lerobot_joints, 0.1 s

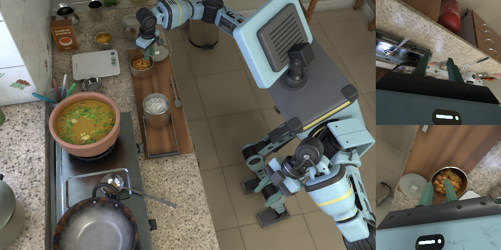R joints 130 68 -89 78 92 -98 62, 534 -522 913, 1 2 -100, 79 61 2, 28. L joints 132 72 -52 134 91 -111 68, 411 342 1089, 56 11 -82, -18 98 0, 44. Torso joints 322. Base. Camera 820 701 2157, -21 -53 -82, -94 34 3
{"right_j1.pos": 130.5, "right_j2.pos": 68.2, "right_j3.pos": -89.4, "right_j4.pos": 78.0, "right_j5.pos": 92.4, "right_j6.pos": -97.7, "right_j7.pos": 62.5, "right_grip.pos": 25, "left_j1.pos": 132.2, "left_j2.pos": 72.1, "left_j3.pos": -52.2, "left_j4.pos": 134.0, "left_j5.pos": 91.3, "left_j6.pos": -110.5, "left_j7.pos": 67.6, "left_grip.pos": 40, "t1.pos": 322.4, "forward.pos": 0.0, "left.pos": 0.0, "turn_left.pos": 0.0}

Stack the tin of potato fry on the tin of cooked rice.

{"right_j1.pos": 131.3, "right_j2.pos": 68.9, "right_j3.pos": -91.7, "right_j4.pos": 71.8, "right_j5.pos": 91.9, "right_j6.pos": -96.5, "right_j7.pos": 55.5, "right_grip.pos": 25, "left_j1.pos": 132.0, "left_j2.pos": 72.2, "left_j3.pos": -52.3, "left_j4.pos": 134.1, "left_j5.pos": 91.2, "left_j6.pos": -110.4, "left_j7.pos": 67.5, "left_grip.pos": 40, "t1.pos": 323.4, "forward.pos": 0.0, "left.pos": 0.2, "turn_left.pos": 0.0}
